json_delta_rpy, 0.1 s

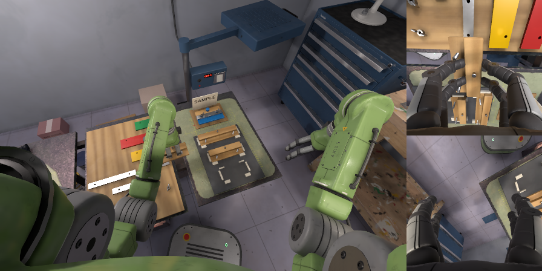R 433 -311 204, 0 0 -100, 0 100 0, 126, tips 18 -74 147, 18 74 147, -18 74 147, -18 -74 147. L 433 201 98, 0 1 -100, 87 49 1, 23, tips 19 18 146, 18 -21 146, -18 -21 146, -18 19 146. Base. Camera 100 11 780, 52 9 -85, 17 -99 0

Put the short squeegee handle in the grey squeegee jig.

{"left": {"position": {"x": -2.7, "y": -28.3, "z": -0.9}, "grip": 0.07}}
